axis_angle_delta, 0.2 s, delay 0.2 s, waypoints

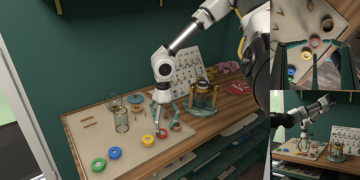R 283 -441 62, 0 0 -100, -79 62 0, 66, tips 0 -39 199, 34 19 199, -34 20 199. Base. Camera 197 157 575, 28 -84 -47, -95 -29 -6

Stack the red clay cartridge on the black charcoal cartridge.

position: 0.0 0.0 -3.5; gripper: 5.7; thumb: 0.0 0.4 0.0; index: -0.4 -0.2 0.0; middle: 0.4 -0.2 0.0
base: 0.0 0.0 0.0
